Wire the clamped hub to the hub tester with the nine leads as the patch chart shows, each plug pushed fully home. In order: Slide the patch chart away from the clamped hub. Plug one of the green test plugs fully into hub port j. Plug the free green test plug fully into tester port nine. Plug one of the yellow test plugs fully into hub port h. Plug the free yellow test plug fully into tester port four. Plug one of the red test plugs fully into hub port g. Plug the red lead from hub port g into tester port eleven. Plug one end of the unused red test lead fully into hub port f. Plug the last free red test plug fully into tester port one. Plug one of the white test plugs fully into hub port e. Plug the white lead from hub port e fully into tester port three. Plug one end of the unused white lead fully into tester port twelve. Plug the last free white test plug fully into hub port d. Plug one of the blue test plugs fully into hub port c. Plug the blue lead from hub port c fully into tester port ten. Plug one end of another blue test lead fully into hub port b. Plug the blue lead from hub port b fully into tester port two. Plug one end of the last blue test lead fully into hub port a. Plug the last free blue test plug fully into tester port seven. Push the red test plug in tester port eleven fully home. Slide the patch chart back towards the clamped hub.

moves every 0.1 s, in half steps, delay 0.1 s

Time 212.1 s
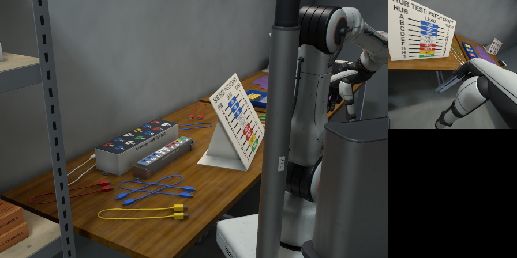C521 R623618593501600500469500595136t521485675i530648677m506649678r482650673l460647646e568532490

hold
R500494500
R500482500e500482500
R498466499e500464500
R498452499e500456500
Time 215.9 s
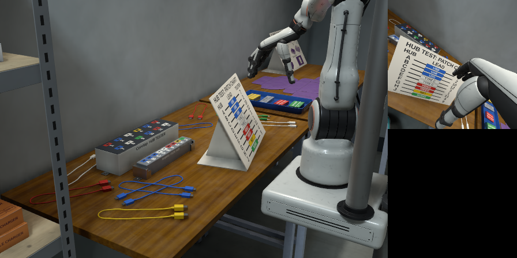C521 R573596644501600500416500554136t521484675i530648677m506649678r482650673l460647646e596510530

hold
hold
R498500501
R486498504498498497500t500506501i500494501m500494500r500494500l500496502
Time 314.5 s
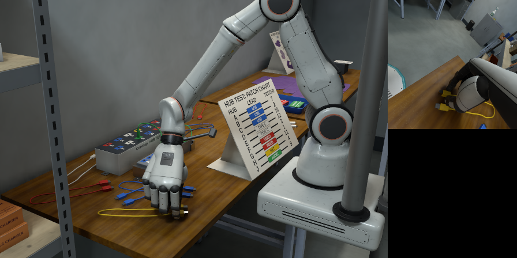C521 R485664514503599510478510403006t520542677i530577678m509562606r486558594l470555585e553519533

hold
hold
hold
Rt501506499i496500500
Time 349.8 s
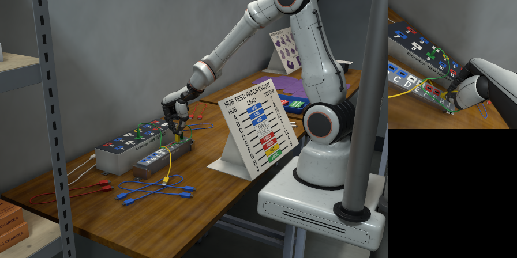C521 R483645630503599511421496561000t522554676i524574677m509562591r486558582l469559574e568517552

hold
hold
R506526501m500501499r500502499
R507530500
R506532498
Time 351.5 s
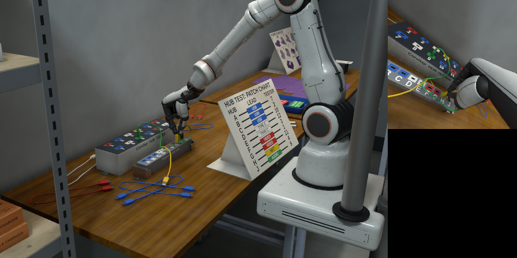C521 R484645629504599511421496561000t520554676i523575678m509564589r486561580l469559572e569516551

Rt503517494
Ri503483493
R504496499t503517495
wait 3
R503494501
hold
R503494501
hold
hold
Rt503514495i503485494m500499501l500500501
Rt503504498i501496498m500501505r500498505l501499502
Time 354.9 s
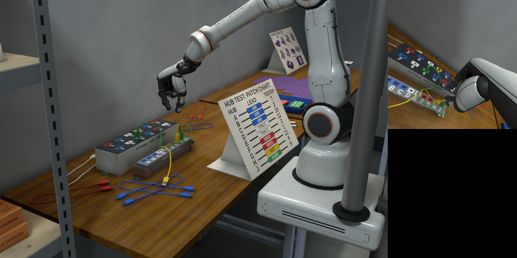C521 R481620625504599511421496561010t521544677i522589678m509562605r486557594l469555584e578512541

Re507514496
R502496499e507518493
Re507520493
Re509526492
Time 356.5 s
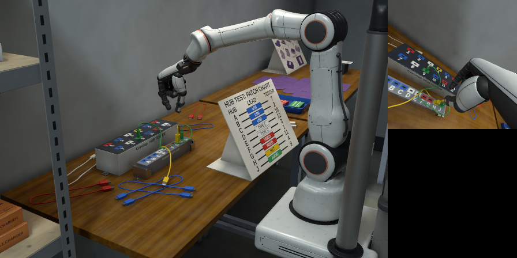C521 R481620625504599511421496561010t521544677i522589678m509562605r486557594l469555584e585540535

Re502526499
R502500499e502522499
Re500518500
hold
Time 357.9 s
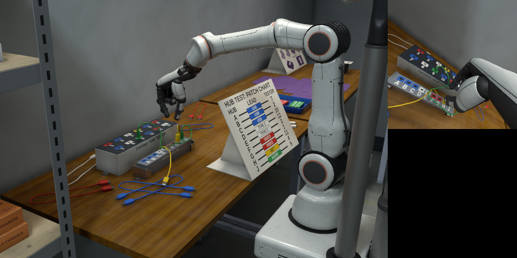C521 R479628612502600504417499556010t521544677i522589678m509562605r486557594l469555584e589545532

R491564397496476501500
R488564397496476498500
R488564400495480496500
R489566409494486494500
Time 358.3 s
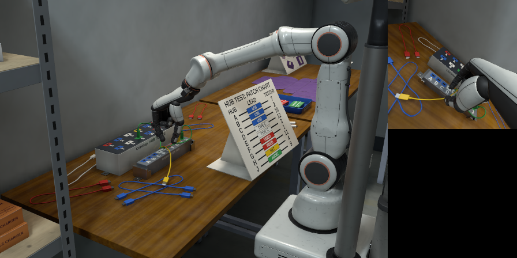C521 R476642589502600501409502541010t521544677i522589678m509562605r486557594l469555584e591545529

R490562425495490496500
R493552454
R497538478
R500520493
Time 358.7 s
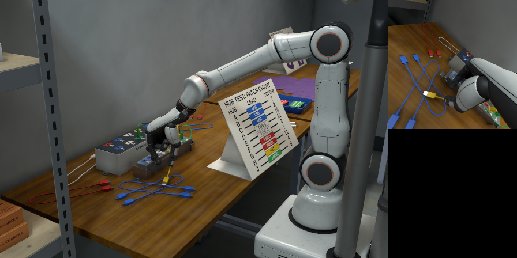C521 R474655576505600499407505535010t521544677i522589678m509562605r486557594l469555584e588545530

hold
hold
hold
R498506487497504499500
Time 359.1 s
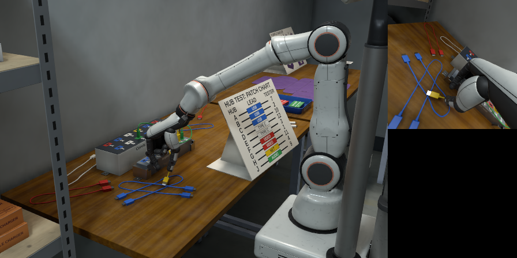C521 R474656575505600499407505536010t521544677i522589678m509562605r486557594l469555584e588545530

R495514475499508498500
R494518470500508500500
R494518473500508500500
R496516483
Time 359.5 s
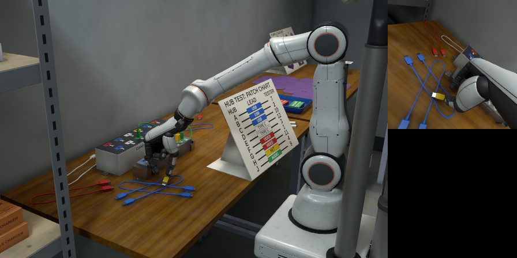C521 R473660570505600498409505540010t521544677i522589678m509562605r486557594l469555584e587545530

R500514493
R503508501
hold
hold
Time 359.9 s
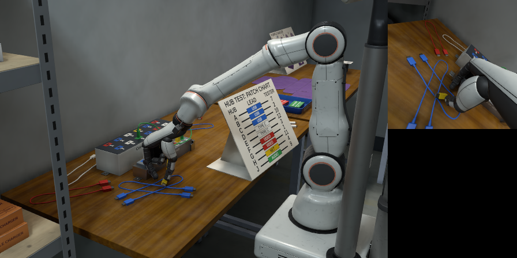C521 R472662568505600497409506542010t521545676i522589678m509562605r486557594l469555584e586545531

R503498501t501499500
R501494502
R498494501
R497496502
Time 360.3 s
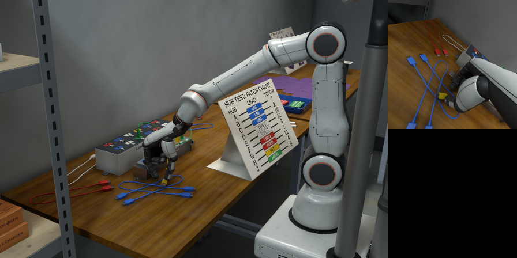C521 R472661568505600497409506541010t521544676i522589678m509562605r486557594l469555584e586545531

R498502501
R500506500
hold
R501502502
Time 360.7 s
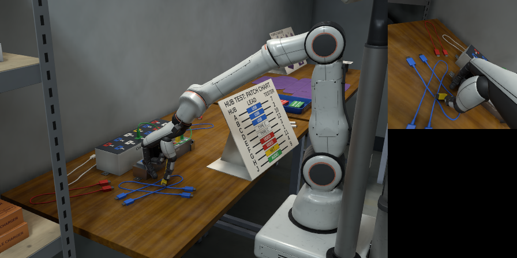C521 R471662568505600497409506541010t521544676i522589678m509562605r486557594l469555584e585545531

hold
hold
R503496501t500501500
R503494501
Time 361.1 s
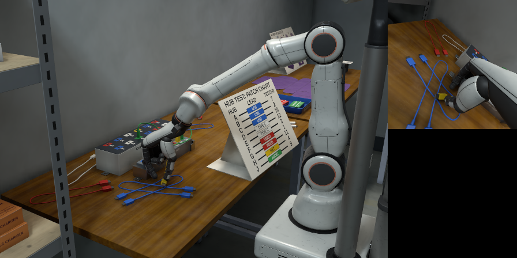C521 R471662569505600497409506541010t521544676i522589678m509562605r486557594l469555584e585545531

R498494501
hold
R498502501
R500508500
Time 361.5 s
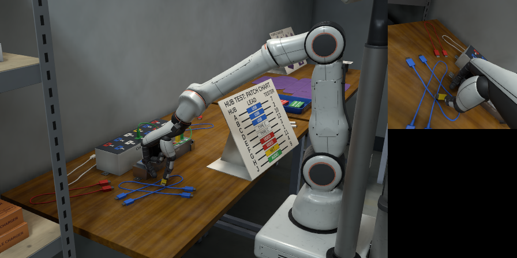C521 R471661569505600497409506541010t522545676i522589678m509562605r486557594l469555584e585545531

hold
Ri499501501
Rt500499501
Ri499501501
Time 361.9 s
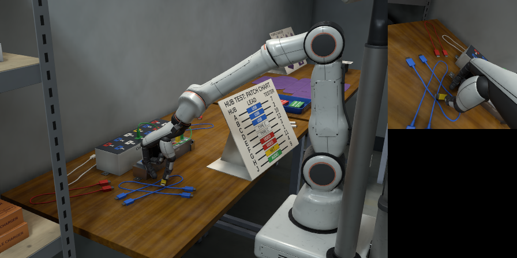C521 R471661569505600497409506541008t521545676i522588678m509562605r486557594l469555584e585545531

Rt500498500
Rt500498500
R506504501
R509504499t500498501
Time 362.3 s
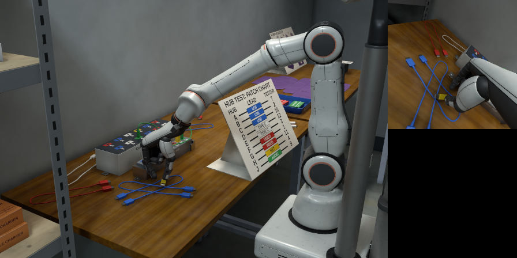C521 R471661569505600497409506541009t521545676i522588679m509562605r486557594l469555584e585545531

R512504499
R512504499t500497501i500500499
R513504498
R513506498
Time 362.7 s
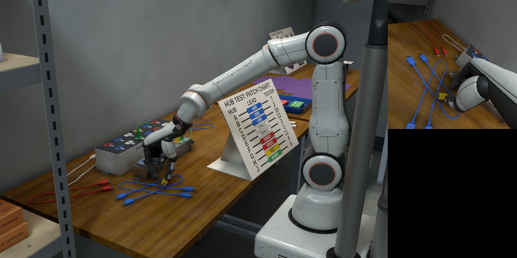C521 R473662568505600497409506541010t521544677i522588678m509562606r486557594l469555584e587545530

R509504499
Rt501500500
Rt500501500
Rt500502500
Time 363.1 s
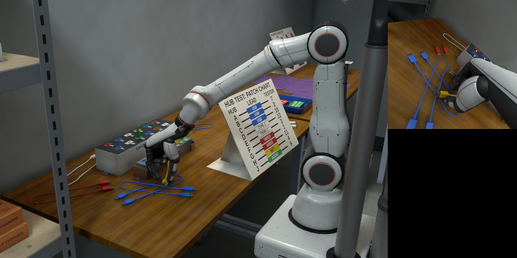C521 R474662568505600497409506541011t521542677i522588678m509562606r486557594l469555584e587545530

hold
hold
hold
R503500501
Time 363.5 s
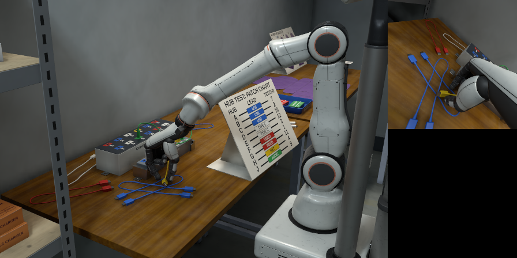C521 R474662568505600497409506541010t521544677i522588678m509562606r486557594l469555584e587545530

hold
hold
hold
hold
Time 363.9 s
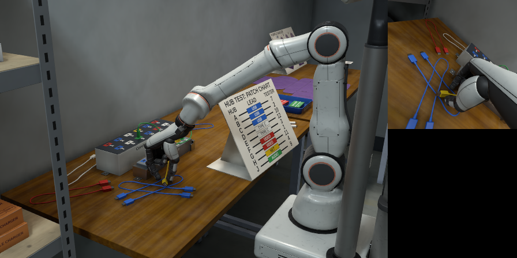C521 R474663568505600497409506541010t521544677i522588678m509562606r486557594l469555584e587545530

R502492499
R502486499
R500488500
R501494502
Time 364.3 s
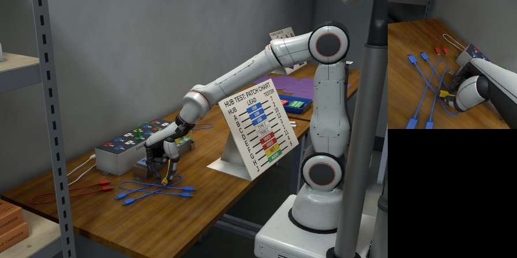C521 R474661568505600497409506541010t521544677i522588678m509562606r486557594l469555584e588545530

hold
hold
hold
hold
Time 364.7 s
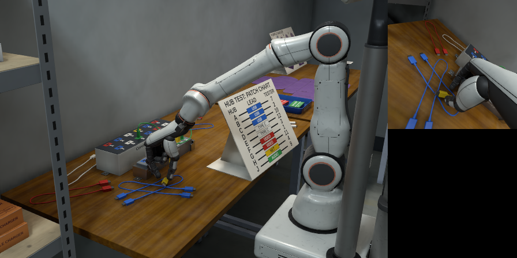C521 R474661568505600497409506541010t521544677i522588678m509562606r486557594l469555584e588545530

hold
hold
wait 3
R500496500
hold
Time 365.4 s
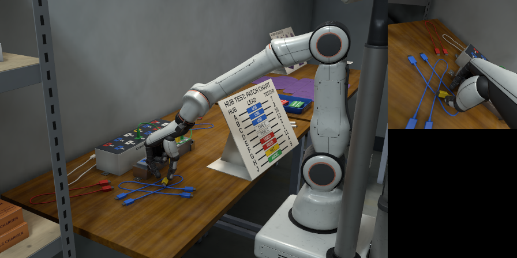C521 R474660568505600497409506541010t521544677i522588678m509562606r486557594l469555584e588545530

R503494501
R503488501
R503482501
R500486500
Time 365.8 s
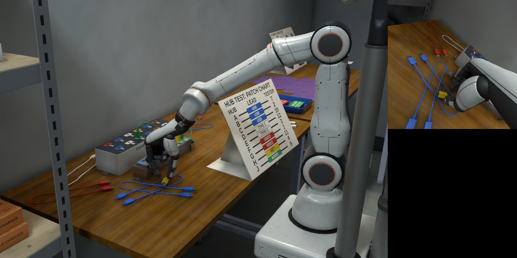C521 R474658568505600497409506542009t521544677i522588678m509562606r486557594l469555584e589545529

hold
hold
R503500501
R504498502
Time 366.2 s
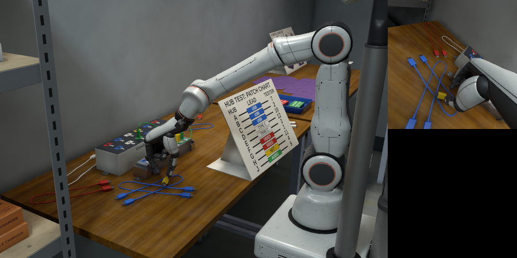C521 R474658568505600497409506541009t521544677i522588678m509562606r486557594l469555584e590545529

R505496514500498500500
R504494524500494500500
R505492528498494501500
R503492527498494501500
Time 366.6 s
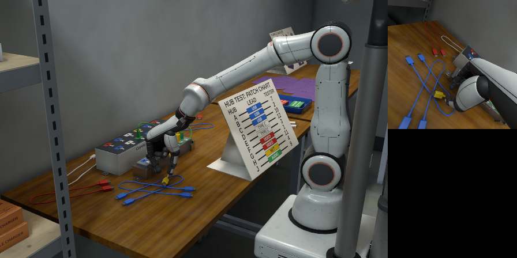C521 R474657572505600497408506539009t521544677i522588678m509562606r486557594l469555584e589545530

R503494515501496502500
R501498504
hold
hold
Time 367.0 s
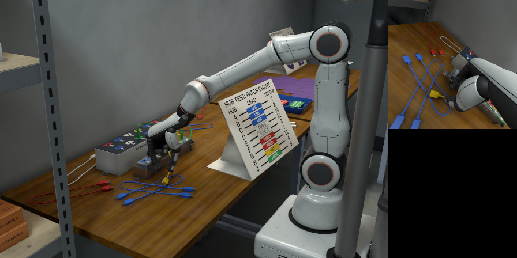C521 R474656574505600498407505537009t521544677i522588678m509562606r486557594l469555584e589545530

R495508486499502498500
R488516472499504498500
R485520467501504497500
R485520471502504499500
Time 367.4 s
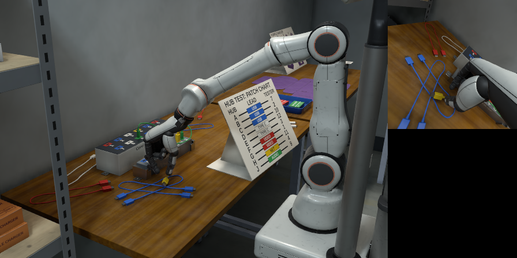C521 R472659569506600497408507539009t521544677i522588678m509562606r486557594l469555584e587545531

R490516482
R498514494
R502510499
Rt501498500
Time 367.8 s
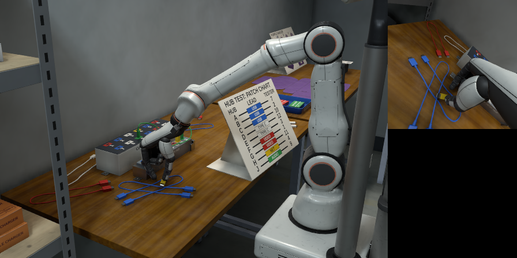C521 R470661567506600498409506540007t521547676i522588678m509562606r486557594l469555584e585545531

hold
R506506501
Rt500495501
hold
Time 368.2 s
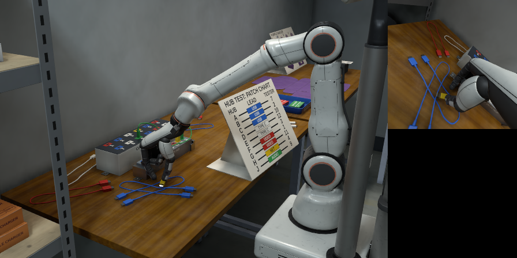C521 R471662567506600498409506540007t522547676i522588678m509562606r486557594l469555584e585545531

R507504500t500494501
R509504499
R512504499t500495501
R513504498
